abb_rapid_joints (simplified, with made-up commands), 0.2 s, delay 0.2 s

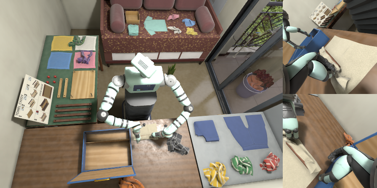R joints 86 46 -90 106 82 -78 103, 472 -76 125, -25 -3 -97, 96 11 -25, 50, tips 12 8 105, 17 71 106, 4 71 106. L joints 59 46 -70 88 113 -56 -38, 459 96 40, 0 0 -100, 4 100 0, 0, tips 12 -37 102, 18 -44 105, 3 -45 103. Torso joints 259. Base. Camera 760 -206 1580, -44 13 -89, 10 99 9
T_ROB_R: MoveAbsJ [86.0,45.8,-89.9,106.2,82.1,-77.8,103.0], v10, fine, tool0;
T_ROB_R: g_MoveTo 50.4;
T_ROB_R: Set_thumb [12.2,7.8,104.6];
T_ROB_R: Set_index [17.5,70.7,105.5];
T_ROB_R: Set_middle [3.5,71.0,105.5];
T_ROB_L: MoveAbsJ [58.6,46.5,-70.0,88.1,113.0,-56.4,-38.4], v10, fine, tool0;
T_ROB_L: g_MoveTo 0.0;
T_ROB_L: Set_thumb [12.1,-36.5,102.4];
T_ROB_L: Set_index [17.6,-44.2,104.7];
T_ROB_L: Set_middle [3.5,-44.7,103.3];
Set_torso [259.4];
Set_base [0.0,0.0,0.0];

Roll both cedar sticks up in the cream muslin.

T_ROB_R: MoveAbsJ [83.9,36.7,-91.8,98.6,84.4,-79.4,110.0], v200, fine, tool0;
T_ROB_R: g_MoveTo 50.5;
T_ROB_R: Set_thumb [12.3,7.6,104.6];
T_ROB_R: Set_index [17.5,70.2,105.5];
T_ROB_R: Set_middle [3.6,71.1,105.5];
T_ROB_L: Set_thumb [14.1,-45.9,98.3];
T_ROB_L: Set_index [16.9,-36.1,101.3];
T_ROB_L: Set_middle [3.6,-43.1,102.4];
Set_base [0.0,0.1,0.0];
